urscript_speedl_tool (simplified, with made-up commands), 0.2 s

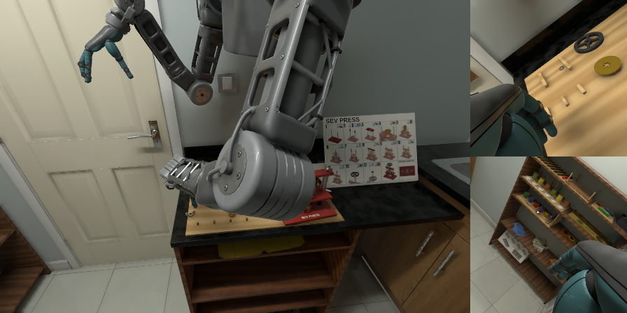R -388 124 694, 0 100 0, -94 0 -35, 96, tips 15 -12 123, 21 106 124, 4 106 125, -13 107 122. L -149 523 575, 1 100 -1, 7 -1 -100, 28, tips 15 -25 124, 24 -69 125, 6 -68 125, -10 -41 66. Base. Camera 1465, -1 51 86, 100 2 0

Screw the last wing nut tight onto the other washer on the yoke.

right: speedl(in_tool([0.000, 0.000, 0.000, 0.00, 0.00, 0.00]), a=5)
right: rq_move(0)
right: set_thumb([0.000, 0.000, 0.000])
right: set_index([0.000, 0.000, 0.000])
right: set_middle([0.000, 0.000, 0.000])
right: set_ring([0.000, 0.000, 0.000])
left: speedl(in_tool([-0.086, -0.001, 0.072, 0.02, 0.02, -0.98]), a=5)
left: rq_move(180)
left: set_thumb([0.000, 0.000, 0.000])
left: set_index([0.000, 0.000, 0.000])
left: set_middle([0.000, 0.000, 0.000])
left: set_ring([0.000, 0.000, 0.000])
set_base([0.000, 0.000, 0.00])
